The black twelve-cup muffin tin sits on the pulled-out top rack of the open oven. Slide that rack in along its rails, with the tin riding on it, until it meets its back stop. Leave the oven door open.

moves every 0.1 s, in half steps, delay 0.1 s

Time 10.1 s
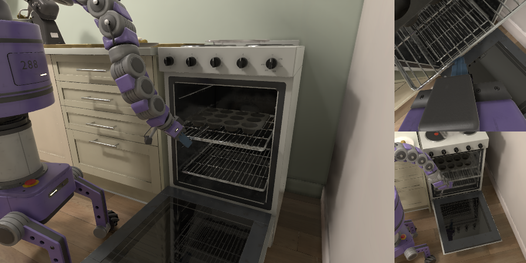C521 R493590460555575538557500418000e439487445

R524496560
R527496565
R527496565e515504542
R522494554
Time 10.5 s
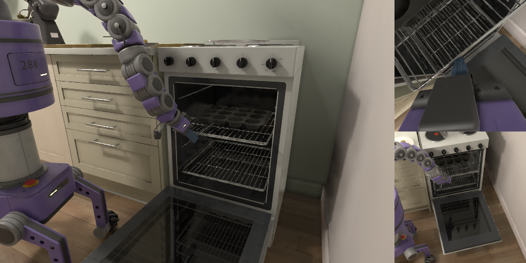C521 R499590473555575538557500418000e441488455

R519494544
R514494536
R510494524
R507496517
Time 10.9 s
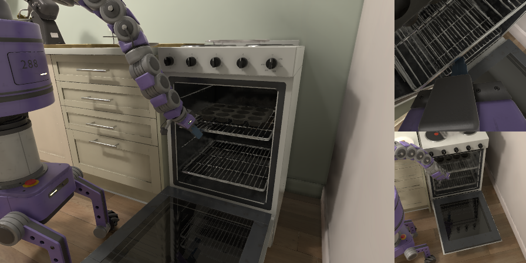C521 R503590482555575537557500418000e443488462

R506496515
R505496513
R504496512
R501496506
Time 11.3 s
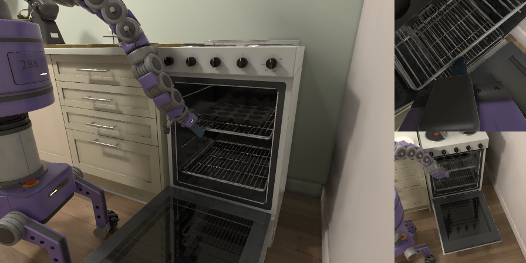C521 R505590485555575537557500418000e443489465

hold
hold
R503498510
R506498515
R505496518502498499500
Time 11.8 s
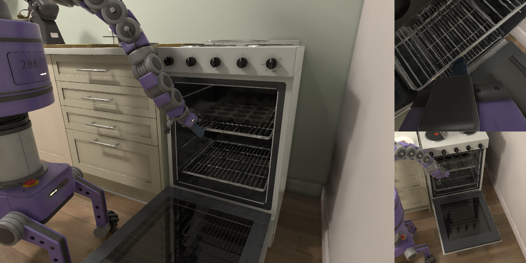C521 R505590485555575537556500417000e443489465

hold
hold
R495496494502498499540
R483496468502498499540
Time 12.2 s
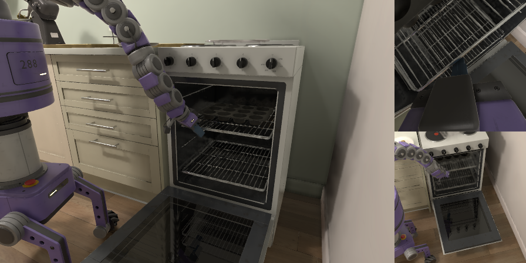C521 R505590486555574538557500418000e443489465

R466490439500500500540
R457488414500500500540
R458482407500500500540
R456478403500500500540
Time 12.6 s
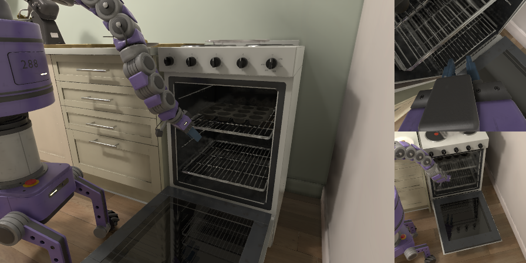C521 R498588472555574538557500418033e441487458

R458476416500498500540
R466476430500498500540
R475480448500500500538
R483484464e507480449
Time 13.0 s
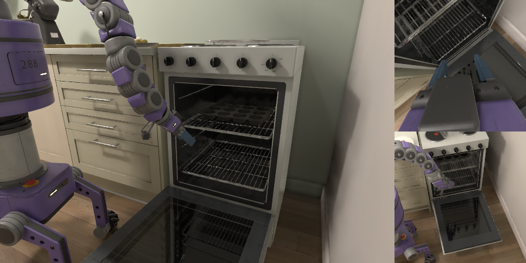C521 R490584455555574538557500418069e437482443

R490490480e509486461
Re505496488
hold
hold
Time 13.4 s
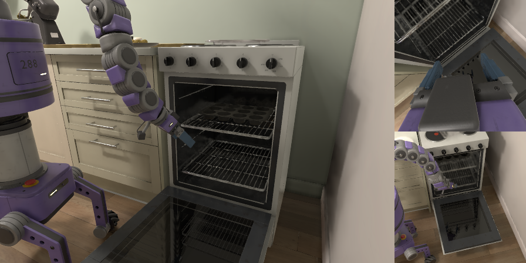C521 R488582452555574538557500418094e438479436

hold
hold
R499496498
R499494498
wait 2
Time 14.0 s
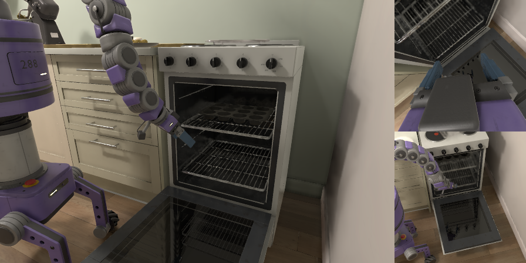C521 R489582451555574538557500418094e438478436

hold
hold
hold
R499496498
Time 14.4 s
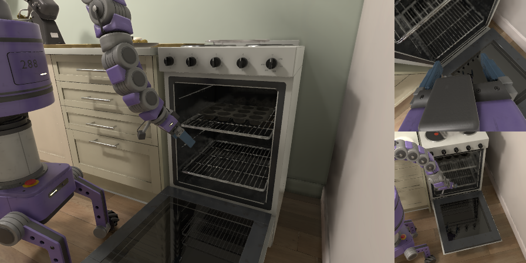C521 R489582451555574538557500418094e438478436

hold
hold
hold
hold
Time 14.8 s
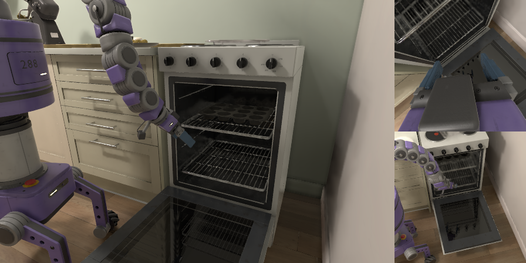C521 R489582451555574538557500418094e438478436

done
